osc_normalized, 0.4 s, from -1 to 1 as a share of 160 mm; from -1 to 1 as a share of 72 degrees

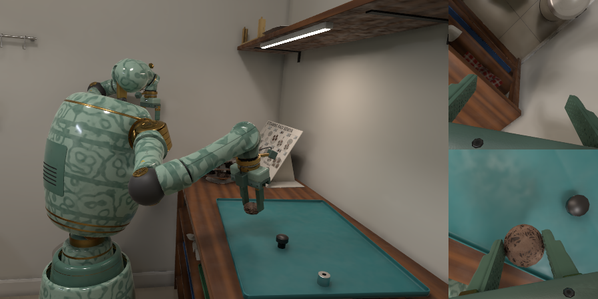R 230 -588 111, 25 -2 -97, -4 -100 1, 46. L 445 262 241, 0 0 -100, 0 100 0, 110. Base. Camera -511 -1144 450, 72 67 -19, 69 -72 6

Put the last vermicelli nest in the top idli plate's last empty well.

[0.419, 0.431, 0.076, 0.003, 0.003, 0.017, 0.22, 0.000, 0.000, 0.000, 0.000, 0.000, 0.000, -1.00, 0.000, 0.000, 0.000]
